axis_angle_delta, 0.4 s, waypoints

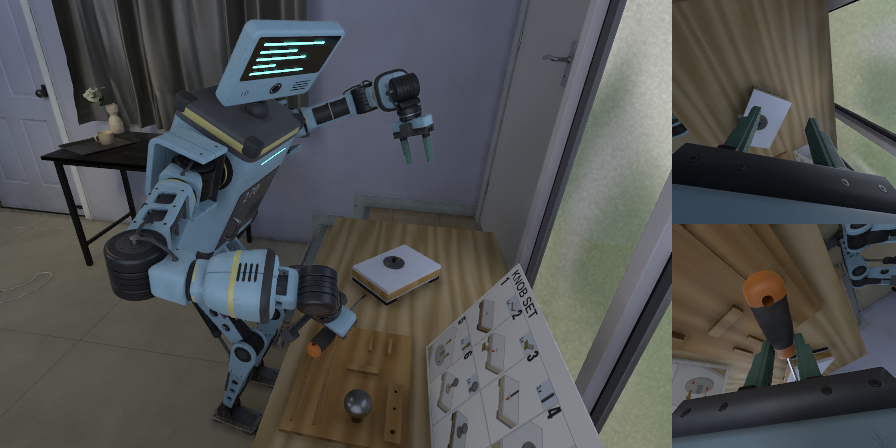R 477 -384 101, 1 54 -84, -93 32 20, 26. L 576 140 330, 33 -7 -94, 87 -37 33, 58. Base. Camera 650 -1007 692, -24 85 -47, 96 29 3

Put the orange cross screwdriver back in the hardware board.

right position: -1.6 -5.9 -2.9; rotation: -0.43 -0.32 0.84 25.8; gripper: 0.0
left position: 0.0 -0.1 0.0; rotation: -0.21 0.98 -0.02 0.5
base: -0.1 0.0 0.0
